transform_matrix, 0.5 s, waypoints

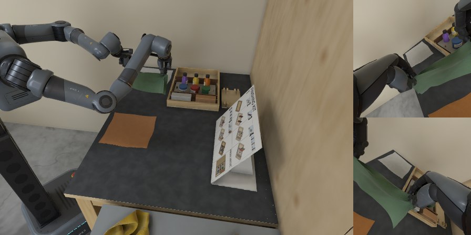R 671 -298 1070, -3 2 -100, 78 62 -1, 0, tips 18 45 121, 25 59 124, 6 55 124, -14 43 56. L 551 -150 1074, 1 -3 -100, -79 -62 1, 0, tips 17 -42 121, 25 -60 124, 6 -57 124, -14 -42 57. Base. Camera -30 -1138 1679, 53 55 -64, 73 -69 1
right matrix: -0.620 0.784 -0.028 0.671 0.784 0.621 0.016 -0.298 0.030 -0.012 -0.999 1.070; gripper: 0.000; thumb: 0.018 0.045 0.121; index: 0.025 0.059 0.124; middle: 0.006 0.055 0.124; ring: -0.014 0.043 0.056
left matrix: 0.618 -0.786 0.012 0.551 -0.786 -0.618 -0.029 -0.150 0.030 0.009 -1.000 1.074; gripper: 0.000; thumb: 0.017 -0.042 0.121; index: 0.025 -0.060 0.124; middle: 0.006 -0.057 0.124; ring: -0.014 -0.042 0.057
base: 0.000 0.000 0.000

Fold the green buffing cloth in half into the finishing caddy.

right matrix: -0.620 0.784 -0.029 0.671 0.784 0.621 0.016 -0.299 0.030 -0.013 -0.999 1.071; thumb: 0.021 0.065 0.111; index: 0.024 0.046 0.119; middle: 0.006 0.043 0.118; ring: -0.013 0.043 0.056
left matrix: 0.618 -0.786 0.011 0.551 -0.786 -0.618 -0.029 -0.150 0.030 0.010 -1.000 1.075; thumb: 0.020 -0.064 0.111; index: 0.024 -0.046 0.119; middle: 0.006 -0.045 0.118; ring: -0.013 -0.042 0.057
